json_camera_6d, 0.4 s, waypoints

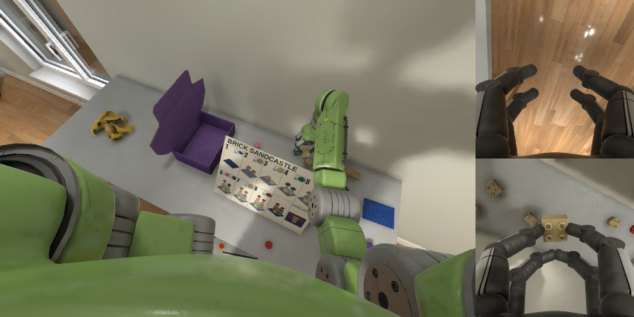R 280 -46 800, 0 46 89, -100 -3 1, 24, tips 18 -19 146, 18 21 146, -18 5 141, -18 -5 141. L -496 272 596, 0 46 89, -17 88 -45, 46, tips 18 31 147, 18 -31 147, -18 -31 147, -18 31 147. Base. Camera 876, 0 -45 -89
{"right": {"position": [0.280, -0.046, 0.800], "rotation": [-0.034, 0.886, -0.462, -0.999, -0.032, 0.014], "gripper": 0.024, "thumb": [0.018, -0.019, 0.146], "index": [0.018, 0.021, 0.146], "middle": [-0.018, 0.005, 0.141], "ring": [-0.018, -0.005, 0.141]}, "left": {"position": [-0.496, 0.272, 0.596], "rotation": [0.985, 0.156, -0.079, -0.175, 0.877, -0.448], "gripper": 0.046, "thumb": [0.018, 0.031, 0.147], "index": [0.018, -0.031, 0.147], "middle": [-0.018, -0.031, 0.147], "ring": [-0.018, 0.031, 0.147]}, "base": [0.000, 0.000, 0.000]}

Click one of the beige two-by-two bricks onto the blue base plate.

{"right": {"position": [0.280, -0.044, 0.806], "rotation": [-0.034, 0.891, -0.454, -0.999, -0.029, 0.018], "gripper": 0.011, "thumb": [0.018, 0.013, 0.129], "index": [0.018, -0.025, 0.118], "middle": [-0.018, -0.023, 0.122], "ring": [-0.018, 0.023, 0.122]}, "left": {"position": [-0.497, 0.273, 0.596], "rotation": [0.984, 0.159, -0.081, -0.178, 0.877, -0.447], "gripper": 0.046, "thumb": [0.018, 0.030, 0.146], "index": [0.018, -0.031, 0.147], "middle": [-0.018, -0.031, 0.147], "ring": [-0.018, 0.031, 0.147]}, "base": [0.000, 0.000, 0.000]}
